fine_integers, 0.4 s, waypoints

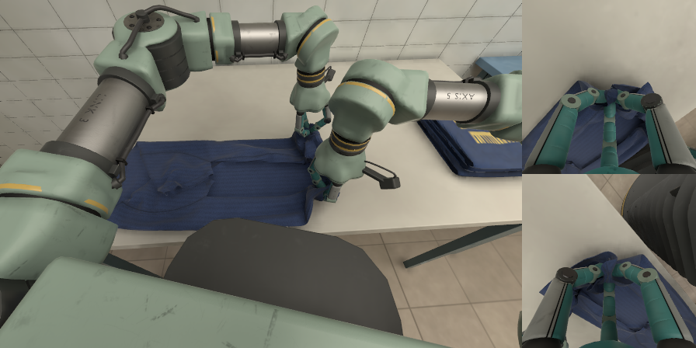R 368 -84 85, 1 -4 -100, -50 87 -4, 5, tips 0 -12 145, 8 4 143, -9 6 143. L 556 -30 84, 4 -15 -99, 0 -99 15, 4, tips 0 11 144, 8 -3 143, -9 -4 143. Base. Head 11 54. Camera 98 13 490, 57 12 -82, 20 -98 0
36759,-8447,8478,-8104,30334,-621,528,0,-1195,14457,818,423,14307,-914,571,14324,55626,-2970,8406,29906,-15,598,357,0,1138,14369,770,-342,14268,-876,-380,14268,0,0,0,1993,9484

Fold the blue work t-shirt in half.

36295,-7047,9703,-8121,30354,-771,752,0,599,13360,-1292,-743,12735,1191,-716,12804,55399,-1520,9609,29615,-13,680,649,0,-481,13415,-1307,740,12751,1220,689,12818,8,14,-3,1984,9480
